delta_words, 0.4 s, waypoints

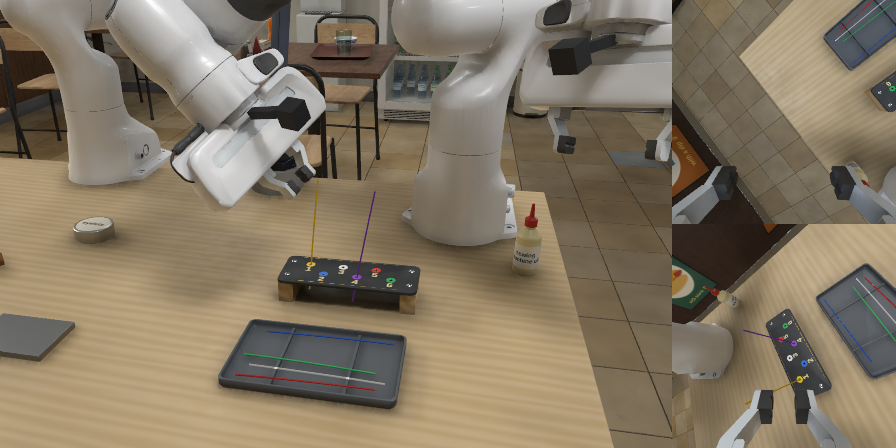R -51 266 697, 65 75 -8, -56 41 -71, 18. L 266 186 577, -13 93 -33, -63 18 76, 80. Camera 431, 0 42 91, 100 1 0

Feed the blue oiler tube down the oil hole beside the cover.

R right 6 down 28 near 48 tipaway 31 cw 37 tipright 3 L right 0
